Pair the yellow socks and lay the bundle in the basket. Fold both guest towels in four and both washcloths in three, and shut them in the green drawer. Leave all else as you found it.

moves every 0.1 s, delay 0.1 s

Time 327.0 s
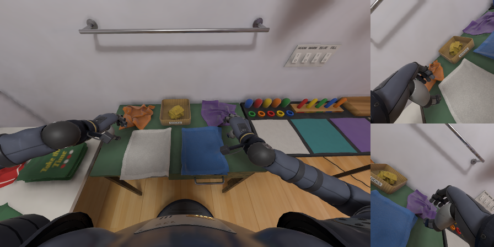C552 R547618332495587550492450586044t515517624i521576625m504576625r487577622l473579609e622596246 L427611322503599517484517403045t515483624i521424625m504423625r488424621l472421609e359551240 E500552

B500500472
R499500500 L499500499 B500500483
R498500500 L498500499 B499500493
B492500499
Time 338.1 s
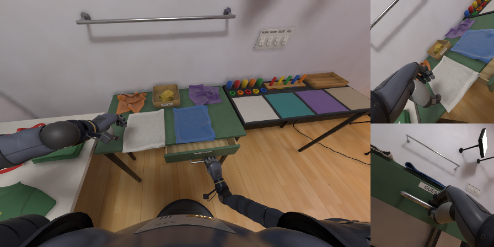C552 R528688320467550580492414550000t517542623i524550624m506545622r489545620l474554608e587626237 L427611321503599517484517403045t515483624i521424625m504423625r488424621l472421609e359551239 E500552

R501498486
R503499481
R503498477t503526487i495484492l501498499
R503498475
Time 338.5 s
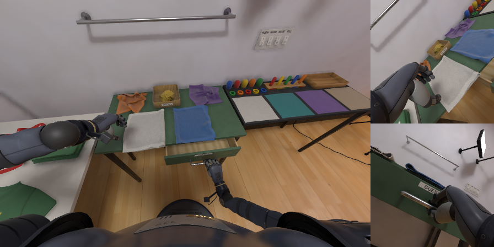C552 R529688316466549580492414550000t517543623i525551624m506545622r489545620l474554609e588626235 L427611321503599517484517403045t515483624i521424625m504423625r488424621l472421609e359551239 E500552

R504498473
R505498473m499496498
R505498473l501498499
R505498474i498482491r500499499e505496482
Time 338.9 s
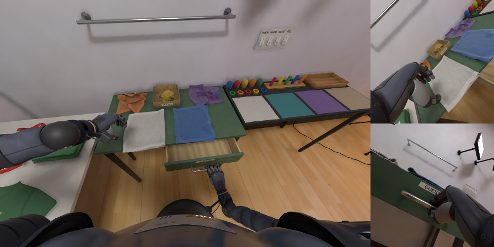C552 R531689306466550580492414550000t516543622i521552624m505545622r489545620l474555609e591625229 L427611321503599517484517403045t515483624i521424625m504423625r488424621l472421609e359551239 E500552

R505498474
R505498473t504525488
R505498473
R505497473i497481491
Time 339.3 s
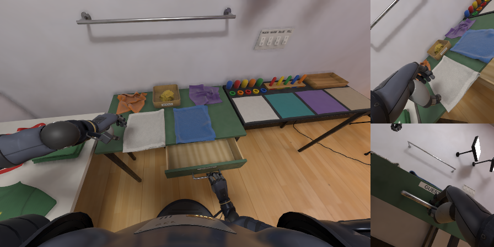C552 R532689296466550580492414550000t516544622i522551624m504544622r489545619l474555608e592623223 L427611322503598517484517403045t515483624i521424625m504423625r488424621l472421609e359551239 E500552

R505498473
R505498473l501499499
R505498475t504526487m501496498
R504498478i498480490l500499500
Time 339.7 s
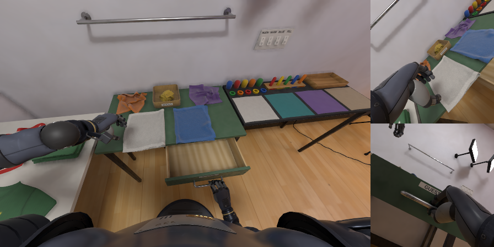C552 R534689285466549580492414550000t516543623i521552625m504544622r489545619l474555608e594622218 L427611322503598517484517403045t515483624i521424625m504423625r488424621l472421609e359551239 E500552

R504498484
R503498489
R502498493l501498499
hold
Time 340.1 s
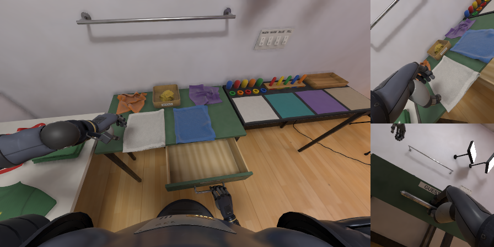C552 R535689279466549580492414550000t516543623i522551625m505543622r489545619l474555609e595621216 L427611322503598517484517403045t515483624i521424625m504423625r488424621l472421609e359551239 E500552

hold
Rl500499500
hold
R502498494i498479489
R502498490t504525488l500498499
R503498488i498479489r500499499
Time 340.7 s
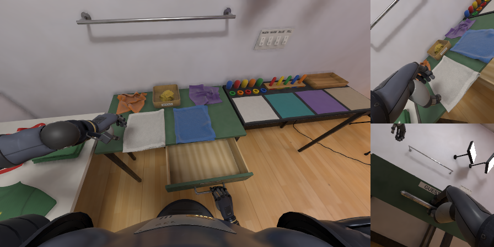C552 R535689278466549580492414550000t516543623i521551625m505543622r489545619l473555609e595621215 L427611322503598517484517403045t515483624i521424625m504423625r488424621l472421609e359551239 E500552

R503499488
R503499488
R503499488m500496497
hold
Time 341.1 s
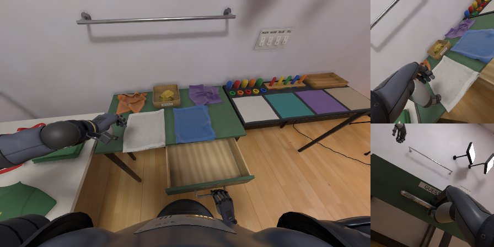C552 R535689274466549580492414550000t516543623i521551625m505543622r488545619l473555608e595620214 L427611322503598517484517403045t515483624i521424625m504423625r488424621l472421609e359551240 E500552

R502499495t504525488
Rm501496498
Rl500499500
Ri498478489
R502499495
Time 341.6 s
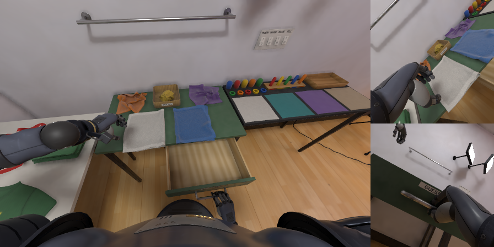C552 R536689272466549580492414550000t516543623i521551625m504543622r488545619l473555608e595620213 L427611322503598517484517403045t515483624i521424625m504423625r488424621l472421609e359551240 E500552

R503499492
R503499490t504526488i498477488m501495498
R503499489
R503499489
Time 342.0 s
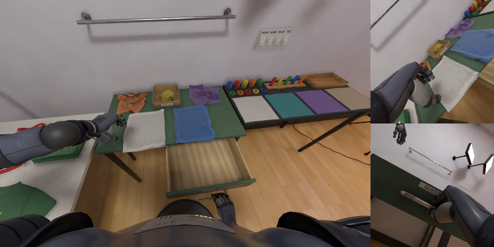C552 R536688270466549580492414550000t516543623i521551625m505543622r488545619l473555608e595620212 L427611322503598517484517403045t515483624i521424625m504423625r488424621l472421609e359551240 E500552

R503499490t503526487
R502499493
hold
Rm499495496
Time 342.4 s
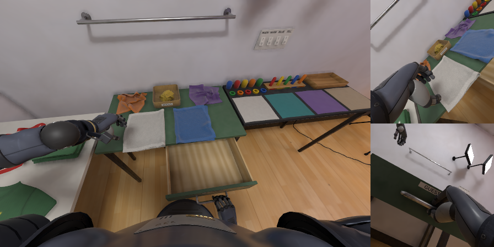C552 R536688268466549580492414550000t516543624i520551625m506543623r488544619l473555608e595619211 L427611322503598517484517403045t515483624i521424625m504423625r488424621l472421609e359551240 E500552

Rr500500501
R502499497
R502499494t503531483i499478488m499496498r500501501
R502499491i499479489m499497499l501500500
R502499490r500499500
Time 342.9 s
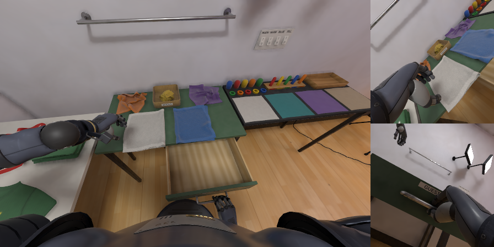C552 R537689267466549580492414550000t517543623i520551625m506543623r488545620l473555608e595619211 L427611322503598517484517403045t515483624i521424625m504423625r488424621l472421609e359551239 E500552

R502499490t504530484i499478488m499496497r500499500
R503499489m499495497r500500501
R503499490
R502499493r500499500
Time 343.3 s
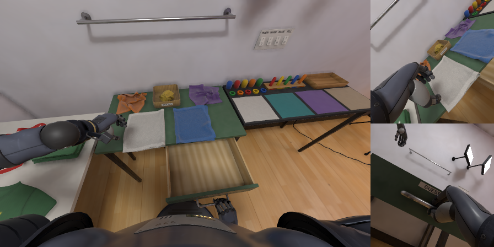C552 R537689264466549580492414550000t517543623i520551625m506543623r488545620l473555609e595619210 L427611322503598517484517403045t515483624i521424625m504423625r488424621l472421609e359551239 E500552

Rr500498499
hold
Rt503530483
Rt502523489i499483492m499496498l501500500
Rt501508497i500494498m500499499r500499500l501500500
Rt500499500i500501500m501501500r500501500l500501500
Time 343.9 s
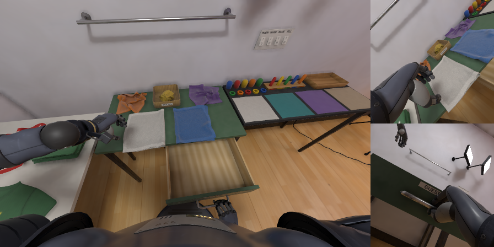C552 R537689263466549580492414550000t516543623i521552625m505543623r488545621l473555609e595619209 L427611322503598517484517403045t515483624i521424625m504423625r488424621l472421609e359551240 E500552

Rt500498500i499502500m501502500r500502500l500502500
R501499497t500497500i499502499m501504500r500504500l500502500
Rt499496500i499503499m501505500r500504500l500503500
Rt498487501i500512501m502520504r500516501l500508500
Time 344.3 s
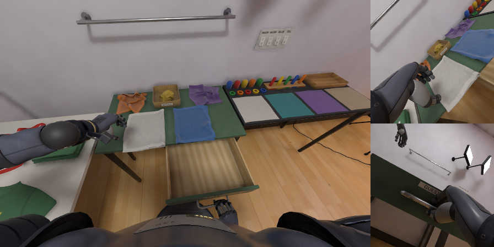C552 R537689263466549580492414550000t518541623i520555625m506545623r488547621l473557609e595619209 L427611322503598517484517403045t515483624i521424625m504423625r488424621l472421609e359551240 E500552

Rt498478501i500518501m501530503r499528502l500516501
Rt498482501i500513500m498526501r500522501l499517501
Rt499489500i500509499m498512499l500511500
Rm497503500r500504499l500505499
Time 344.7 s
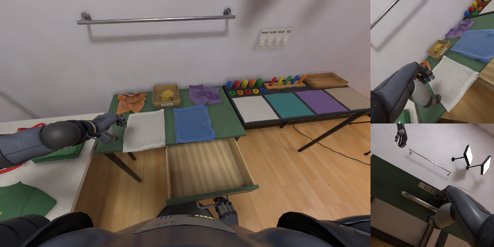C552 R537688262466549580492414550037t515521625i520571625m506575625r487573622l472575610e595618209 L427611322503598517484517403045t515483624i521424625m504423625r488424621l472421609e359551240 E500552

hold
hold
Rl500501500
hold
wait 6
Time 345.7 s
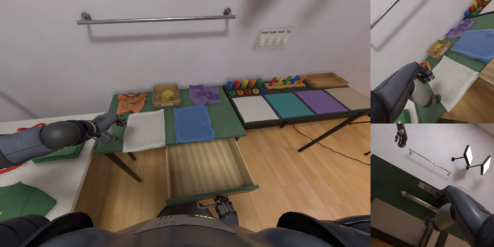C552 R537688262466549580492414550042t515518624i521575625m504576625r487576622l472578609e595618209 L427611322503598517484517403045t515483624i521424625m504423625r488424621l472421609e359551240 E500552

hold
R501499498 Lt500497500i500501500r500501500l500501500
R501498496 L501500501t500492499i500503500m500502500
R501497491 L502500502t500497500i500501500m500501500
R502495488 L502501502t500502500m500501500
R502491488 L503501503
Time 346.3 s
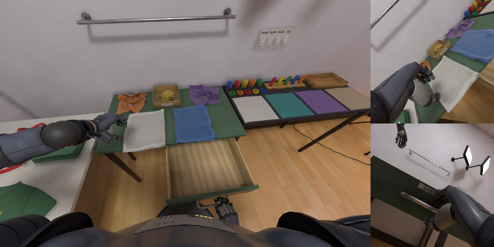C552 R538688260466549580492413550042t515518624i521575625m504576625r487576622l472578609e596618208 L427611322503598517484517403038t516478624i521426625m504424625r488424621l472422609e359551241 E500552

R502488490499500500500 L504502504500499500500
R502482495496500500500 L506502505
R503475499494500499500e524478492 L508503506500499499500
R504468503492500499500 L510504507
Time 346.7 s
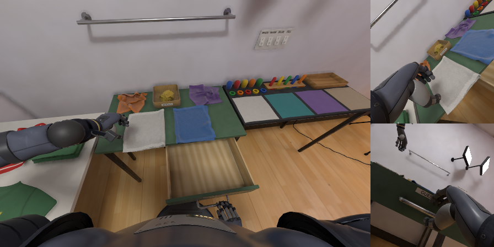C552 R539682256467552579492415552042t515518624i521575625m504576625r487576622l473578609e601613206 L429611324503598517484517403042t515482624i521425625m504424625r488424621l472422609e360550245 E500552

R504464504491500499500 L511505507500499499500
R504463508490501498500 L512505509499498499500
R503464513490501498500 L513506509499498499500
R502465519490500498500 L513507509499498499500
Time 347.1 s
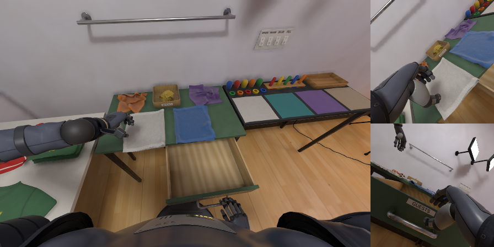C552 R541667258469563571490424564042t515518624i521575625m504576625r487576622l473578609e614600205 L434614327504599517487517402042t515482624i521425625m504424625r488424621l472422609e362548254 E500552

R501466525490501498500 L513507509499498499500
R501467530490501498500 L514508510499497499500
R500469533489501498500 L514508510499497499500
R500474535489501498500 L514508510499498499500
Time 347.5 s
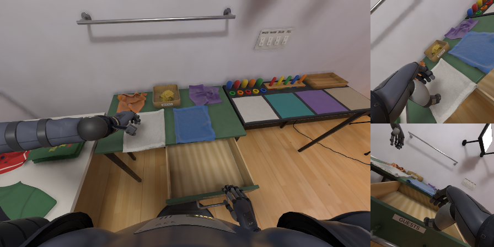C552 R541653268472575560488436576042t515518624i521575625m504576625r487576622l473578609e624588210 L440617331505599515491516402042t515482624i521425625m504424625r488424621l472422609e366548265 E500552

R499479536490501498500 L514508510499498499500e513499523
R499485535491500498500 L514508511499498499500e515498524
R499490533491500498500 L515507512499498499500
R499493534492501498500 L516508513499497499500
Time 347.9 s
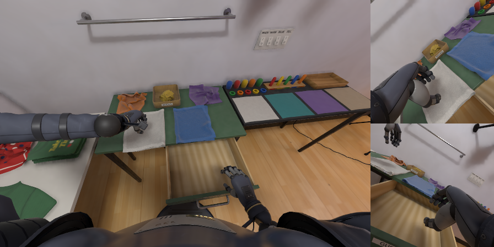C552 R541644283475585547487449585042t515518624i521575625m504576625r487576622l473578609e628585217 L446621336506599514494514401042t515482624i521425625m504424625r488424621l472422609e372547276 E500552

R498495535494501499500 L517508514499497499500
R498495536494500499500 L518508514499498499500
R498496537493500498500 L518508515499498499500
R498496538493501498500 L518508516498498499500
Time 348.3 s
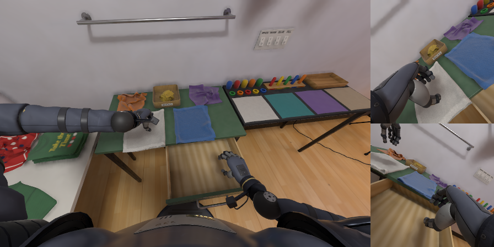C552 R540641301478590536486460590042t515518624i521575625m504576625r487576622l473578609e626591229 L455625343507599512498512401042t515482624i521425625m504424625r488424621l472422609e381550288 E500552

R498496539494501499500e494511533 L518508517499498499500
R497497540494500499500 L518508517499498499500e521504519
R497497540493500499500 L518508517499497499500e521503518
R497497540493500499500 L518508517499497498500e520503516
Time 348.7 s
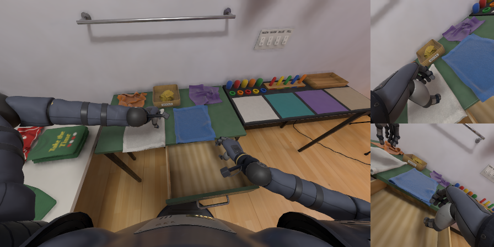C552 R539640316480594529485468594042t515518624i521575625m504576625r487576622l473578609e624594240 L462628349508599510502510400042t515482624i521425625m504424625r488424621l472422609e388551294 E500552

R496497540494500499500 L518509516499498498500
R496497540494501498500 L517509516499498499500
R496498540494501498500 L516510516499498499500
R496499540494500499500 L515511516499498499500
